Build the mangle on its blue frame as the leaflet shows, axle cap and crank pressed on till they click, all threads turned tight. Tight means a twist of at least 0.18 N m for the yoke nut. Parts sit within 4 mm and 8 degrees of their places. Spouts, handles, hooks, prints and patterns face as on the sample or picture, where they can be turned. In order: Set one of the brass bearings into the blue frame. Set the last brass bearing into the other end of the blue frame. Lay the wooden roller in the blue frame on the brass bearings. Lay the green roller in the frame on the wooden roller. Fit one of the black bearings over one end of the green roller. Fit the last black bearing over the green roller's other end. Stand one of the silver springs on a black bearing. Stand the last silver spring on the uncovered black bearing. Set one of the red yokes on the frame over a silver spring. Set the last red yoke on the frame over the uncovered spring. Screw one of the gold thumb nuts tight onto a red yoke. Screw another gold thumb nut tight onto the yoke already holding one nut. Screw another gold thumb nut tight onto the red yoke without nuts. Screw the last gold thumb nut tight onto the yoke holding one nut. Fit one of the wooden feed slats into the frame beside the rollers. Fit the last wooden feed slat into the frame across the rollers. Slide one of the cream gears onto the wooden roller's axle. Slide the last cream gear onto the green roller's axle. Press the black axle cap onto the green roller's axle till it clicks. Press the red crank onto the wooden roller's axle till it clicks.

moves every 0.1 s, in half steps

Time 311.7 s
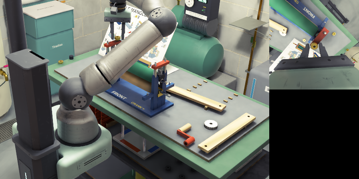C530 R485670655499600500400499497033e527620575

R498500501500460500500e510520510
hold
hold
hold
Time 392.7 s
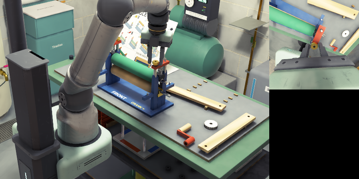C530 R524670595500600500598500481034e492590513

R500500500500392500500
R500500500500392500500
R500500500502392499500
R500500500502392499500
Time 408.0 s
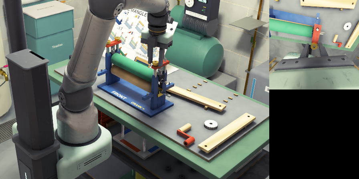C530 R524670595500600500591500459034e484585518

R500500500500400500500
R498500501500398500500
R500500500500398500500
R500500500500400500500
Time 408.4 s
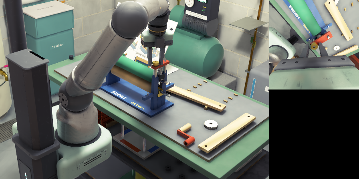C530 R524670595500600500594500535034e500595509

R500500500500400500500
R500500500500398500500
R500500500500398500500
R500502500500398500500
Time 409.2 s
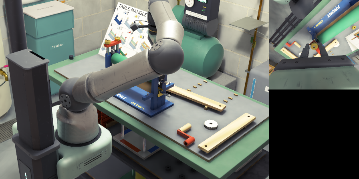C530 R524670595500600500481500598034e526620505

R498500501500492500500
hold
hold
R499500498500502500466
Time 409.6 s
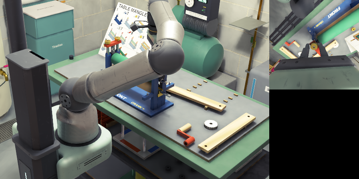C530 R524670595500600500477500597034e527621505

hold
R500500500
hold
R500500500500524500500
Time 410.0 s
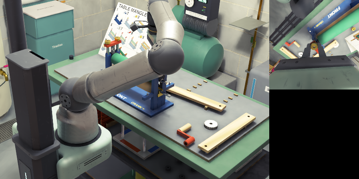C530 R524670595500600500480500598025e527620505

R500500500500566500500
R500500500500596500500
R500500500500604500500
R500500500500606500500
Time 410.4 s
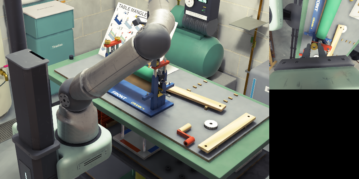C530 R524670595500600500549500587025e516609505

R500500500500606500500
R500500500500604500500
R499500498500604500500
R499500498500606500500
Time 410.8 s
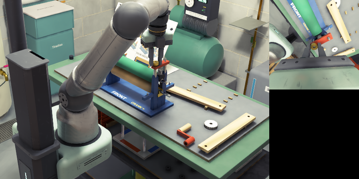C530 R524670595500600500597500524025e501595509

R499500498500606500500
R499500498500604500500
R499500498500604500500
R499500498500606500500
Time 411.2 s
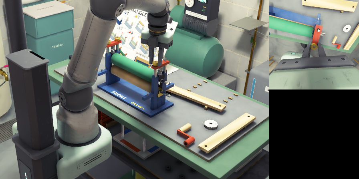C530 R524670595500600500584500446025e485585518

R499500498500606500500
R499500498500604500500
R497500500500604500500
R497500500501606502500
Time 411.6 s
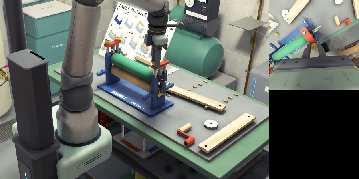C530 R524671595500600500519500402025e471580529

R497500500501606502500
R497500500501592502500
R497500500501570502500
R497500500501554502500e489498512
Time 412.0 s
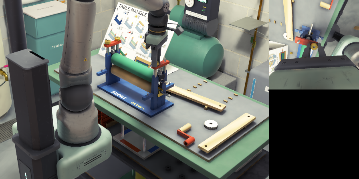C530 R524671595500600500461500408025e467579533

R497500500501550502500
R497500500501550502500
R497500500501550502500
R498500501501548502500
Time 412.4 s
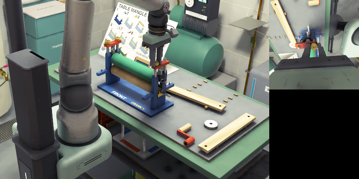C530 R524671595500600500426500433025e465578535

R498500501501548502500
R498500501501550502500
R498500501500550500500
R498500501500550500500
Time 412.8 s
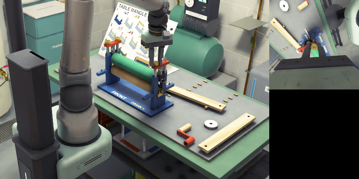C530 R524671595500600500408500460025e465578536

R498500501500552500500e494500505
R500500500500500500500
hold
hold
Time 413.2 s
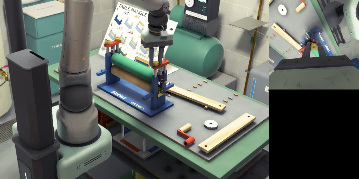C530 R524671595500600500405500470025e464578536

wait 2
R500500500500500500500
R500500500500508500500
R500500500500516500500
R500500500500514500500
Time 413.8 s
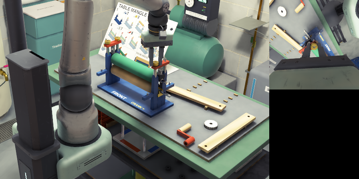C530 R524671595500600500403500474025e464578536

hold
hold
R500500500500504500510
R500500500500504500509
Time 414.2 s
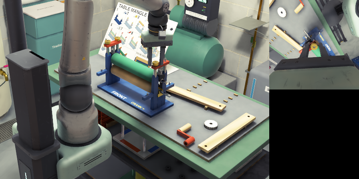C530 R524671595500600500403500476035e464578536

hold
hold
hold
hold
R497480500500494500508
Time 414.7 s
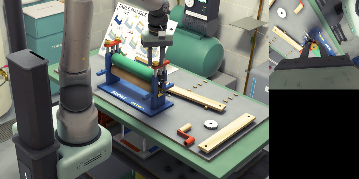C530 R524670595500600499403500477034e464578536

R492462499500484500500
R475460497500462500500
R460466498500440500500
R453468502500428500500e521512437
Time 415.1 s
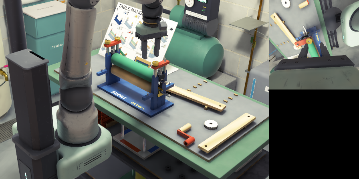C530 R518662595501600500417500445042e468580524

R453468509500426500500e522512454
R455472521498426501500e524510473
R460476530500426503500e525506493
R468480543500426503500
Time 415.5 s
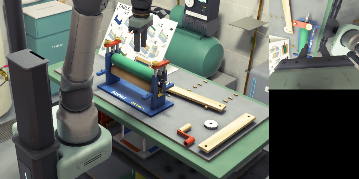C530 R508655600500600500460500408042e473582517

R476488550500426500500
R485498555500426500500
R489504557500426500500e505492555
R496510559500426500500
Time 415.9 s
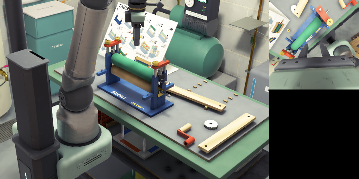C530 R505655612500600499517499401042e476581526

R499514557500426500500
R502516547501436502500
R502516537500448500500e486496547
R502514534500452500500e484496544
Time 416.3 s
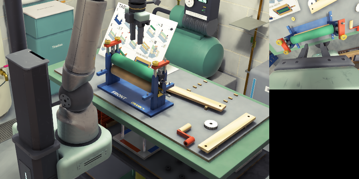C530 R505659622500600499559499419042e474580539

R502516537502450499500e521504529
R504522537502446499500e559514517
R507526538500442500500e576522518
R505530545500434500500
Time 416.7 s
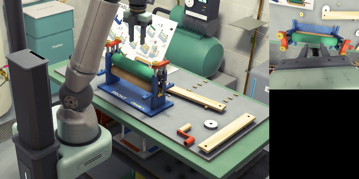C530 R506664631500600499588499452042e484582544

R505534547500428500500
R506538546501426502500
R504540543501426502500
R504540540502426499500e572548535
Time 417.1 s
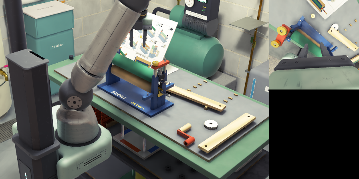C530 R507672641500600500600500507042e503591552

R504542540502426499500
R504546540500426500500
R503546539500426500500
R503546536500426500500e550554537
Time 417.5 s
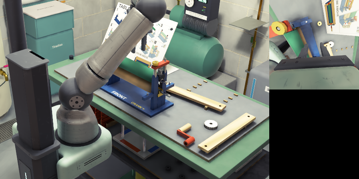C530 R508682649500600499579501561042e516603561

R503548533502426499500e547556534
R502550532502424499500e540556534
R499550531500426500500
R501550530500426500500
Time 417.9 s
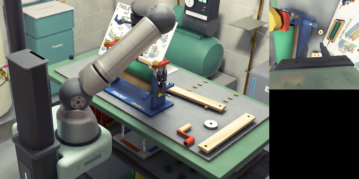C530 R508694657500600500533500594042e525615569

R500552528500426500500
R497552525500426500500e527556530
R499554524500424500500e525558528
R499554524503424500500e521556527
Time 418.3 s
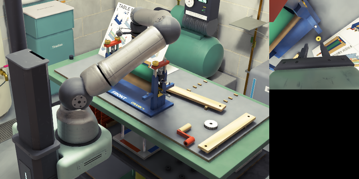C530 R508705662500600499476501597042e531628576

R498552522503428500500e517552525
R498548520500436500500e512546524
R497542515500444500500e508538519
R498530510500460500500e504526512
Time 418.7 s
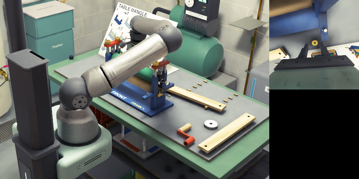C530 R507716666500600500435500576042e534638581

R499516506502476499500e503516507
R500508503500490500500e501506504
R501502502500498500500
hold
hold
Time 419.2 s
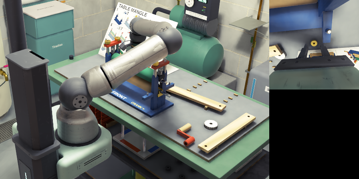C530 R507717667500600500429500571042e534640583

hold
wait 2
R500514500
R500526500
R499528498
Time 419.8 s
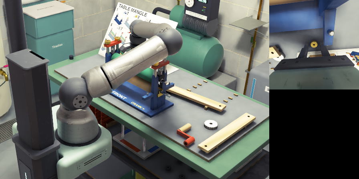C530 R507721667500600500430500571042e534641583

R499524498
R500514500
hold
R500500500
hold
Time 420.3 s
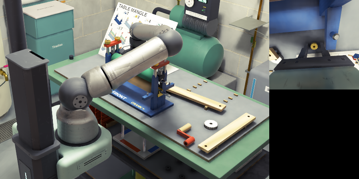C530 R507723667500600500430500571042e535643583

R500500500500500500460
R500500500500500500460
R500500500500500500475
hold
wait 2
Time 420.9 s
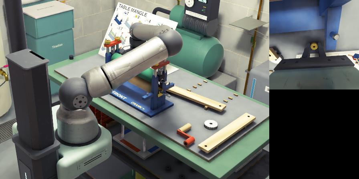C530 R507723667500600500430500571025e535643583

R500478497
R504452492500504500500e501480482
R510424477500510500500e502464465
R516406462500516500500e500446449
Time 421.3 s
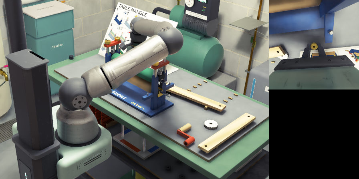C530 R508713664500600500432500574025e535638579

R518396452500518500500e495438440
R523396448498518501500e493440434
R525400442498518501500e491444431
R527404438498520501500e490448426
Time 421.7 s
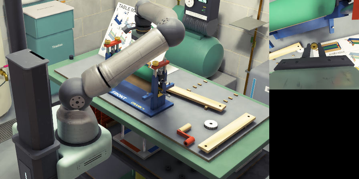C530 R513691653500600500443500582025e533624565

R531410429500520500500e489452422
R533418423500518500500e487458416
R537430414498518501500e484466410
R541442408498520501500e483472406
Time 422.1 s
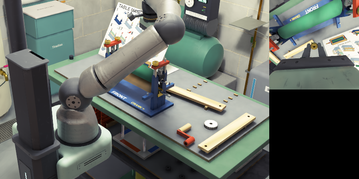C530 R521672636500600501456499590025e531615545

R542458399498520501500e484482400
R544472398499518498500e482490401
R540486406499516498500
R534494421498514501500
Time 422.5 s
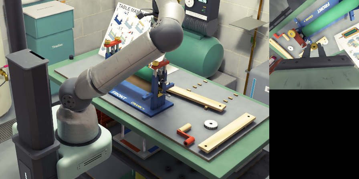C530 R530665614500600501469500595025e527612523

R525498444498510501500
R515500465500506500500
R507500484
R503500495
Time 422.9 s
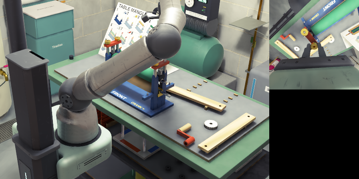C530 R534665605500600501474499597025e525613515

hold
hold
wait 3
R500502500
R500506500498500501500
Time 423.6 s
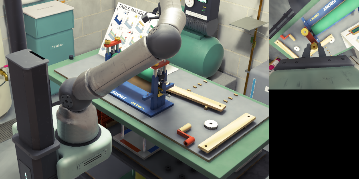C530 R534665605500600500474500597025e525613515

R500510500
R500510500
R499510498
R500512500
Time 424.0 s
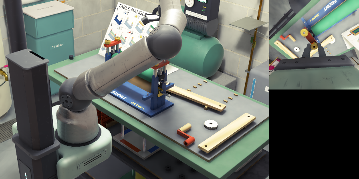C530 R534667605499600500474500597025e525613515

R500512500
R500510500
R500508500
hold
R500500500
hold
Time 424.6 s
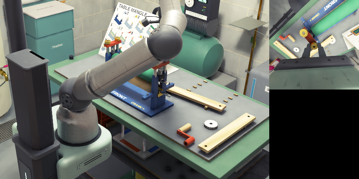C530 R534669605500600500474500597025e526614515

hold
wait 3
R500500500500544500500
R500500500500588500500
R500500500500602500500
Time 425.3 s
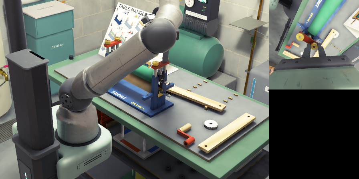C530 R534669605499600500517500599025e521608516

R500500500500602500500
R500500500500602500500e447450517
R500500500498602501500
R500500500498602501500
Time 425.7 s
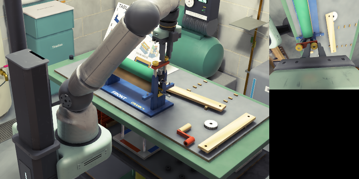C530 R534669605499600500582500558025e509597519

R499500498498602501500
R499500498498602501500e442460533
R499500498498602501500
R499500498498602501500
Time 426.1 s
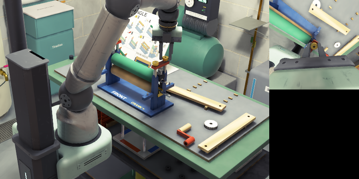C530 R534669605500600501600500492025e495587527

R499500498498602501500e448474541
R499500498497602503500
R499500498498600501500
R499500498498602501500e465488533
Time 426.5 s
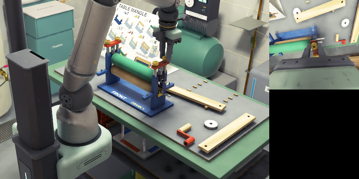C530 R534669605500600500557500418025e483582536

R499500498498602501500
R497500500498602501500
R497500500498602501500
R497500500498600501500e493498511
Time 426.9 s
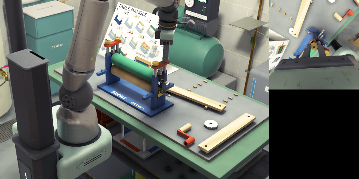C530 R534669605500600500491500400025e477580541

R499500498498600501500
R499500498498602501500
R498500501498602501500
R498500501498602501500
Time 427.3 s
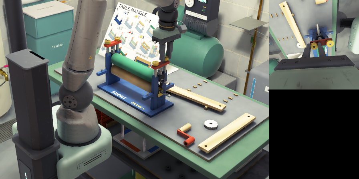C530 R534669605500600500424500435025e475580544

R498500501500602503500
R498500501500602503500
R498500501498602501500e503500500
R498500501498602501500
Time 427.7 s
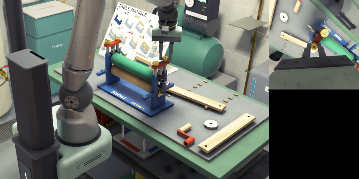C530 R534670605500600500400500508025e474580545

R500500500500596503500
R500500500500558503500
R500500500500520503500
hold
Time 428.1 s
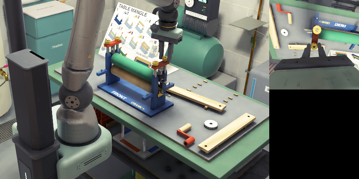C530 R534670605500600500414500552025e474580546

hold
R498500501501500502510
R498500501501500502509
hold
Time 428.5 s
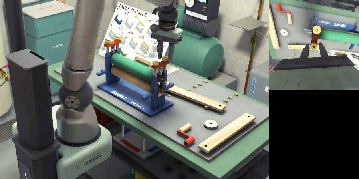C530 R534669605500600500415500552034e473580545

hold
R500500500500492500500
R500500500500454500500
R500500500500412500500
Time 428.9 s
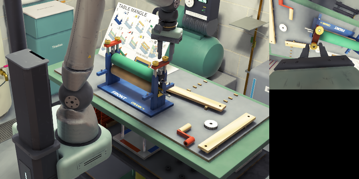C530 R534670605499600500404499529034e474580545

R500500500500394500500e508502491
R500500500500392500500
R502500499500390500500
R500500500500390500500
